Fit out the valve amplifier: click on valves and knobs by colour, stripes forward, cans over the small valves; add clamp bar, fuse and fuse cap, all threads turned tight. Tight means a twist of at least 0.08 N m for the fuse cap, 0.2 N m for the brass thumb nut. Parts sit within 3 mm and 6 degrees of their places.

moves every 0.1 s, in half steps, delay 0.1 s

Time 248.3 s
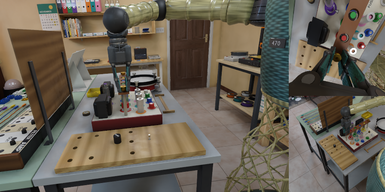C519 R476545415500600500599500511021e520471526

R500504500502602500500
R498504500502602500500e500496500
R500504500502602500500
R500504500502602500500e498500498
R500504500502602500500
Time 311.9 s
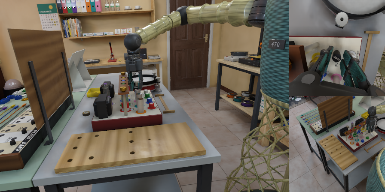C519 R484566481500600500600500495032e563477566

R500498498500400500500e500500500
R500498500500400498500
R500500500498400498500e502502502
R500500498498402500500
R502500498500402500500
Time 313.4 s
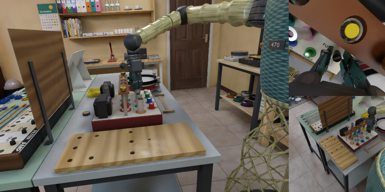C519 R484566481500600500457500590026e563477566

hold
R500500498500520500500
R500500498502560500496
R500500498502588500500e498504500
R500498498502598500500
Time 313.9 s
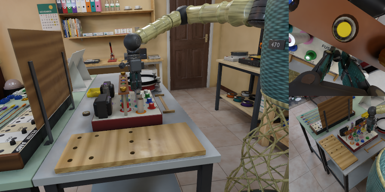C519 R484566481500600500476500597021e562476566

R500498498502600500500
R500498498502600500500e500504500
R500498498502598500500
R502498498502598500500
R500498498502600500500e502500502
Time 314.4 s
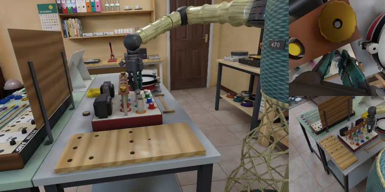C519 R484566481500600499564500577021e563477566

R500498498502600500500
R500498498502600500500
R500498498502598500500e496502498
R500498498502600500500
R500498498502600500500
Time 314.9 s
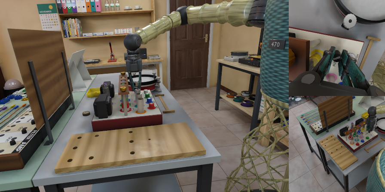C519 R484566481500600499600500494021e563477566

R500498498502600500500e502504502
R500498498502600500500
R502498498502598500500
R500498498502598500500e502502502
R500498498502600500500
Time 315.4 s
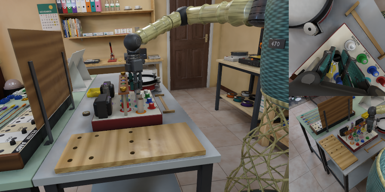C519 R484566481500600500553500415021e563477566

R500498498502600500500
R500496498502600500500e502502502
R500496498502600500500
R502496498502600500500
R502496498502598500500e500500500
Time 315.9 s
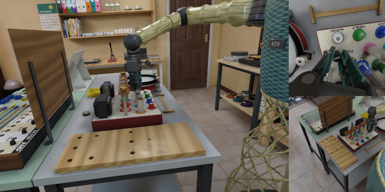C519 R484567481500600499462500407021e563478566

R500496498502598500500
R500496498502600500500
R500496498502600500500e496502498
R500496498502598500500
R502496498502596500500
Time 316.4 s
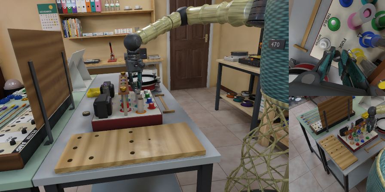C519 R484567481500600500403500476021e563478566

R502496498502566500500e500502500
R500496498502526500500
hold
R500496498500500500500
R500496498500500500511
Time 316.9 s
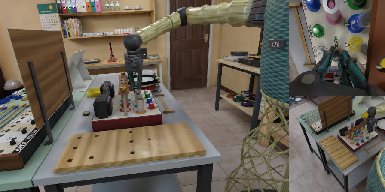C519 R484567481500600500403500524021e563479566

hold
hold
R502500500
R502500500500496500500
R502500500500466500500
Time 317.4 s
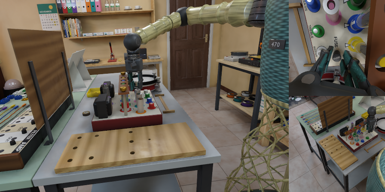C519 R484566481500600500403500524032e563478566

R500498498500426500500
R500498498500402500500e500502500
R500498498498398500500
R500500500498398498500
R500500500500398500500e500502500
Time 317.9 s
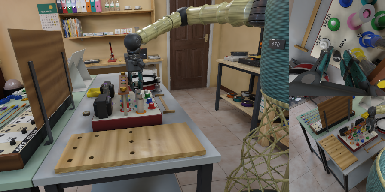C519 R484566481500600500409500459032e563478567

R500500498500400500500
R502500498500400500500
R500498498500400500500e500498500
R500498498500398498500
R500498500500398498500
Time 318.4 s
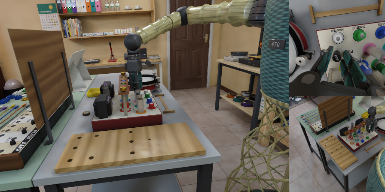C519 R484566481499600500481500402032e563478566

R500498500498398500500e504502502
R502500498498398500500
R502500498500398500500
R500498498500400500500e500500500
R500498498500400500500
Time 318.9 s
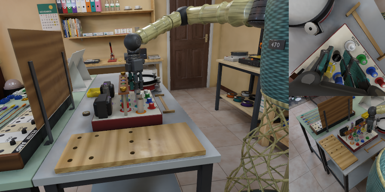C519 R484566481500600500570500429032e563477566

R500500500500398500500
R500500500500398500500e502500502
R500498498500400498500
R500498498500398498500
R500500498498398500500e504502502
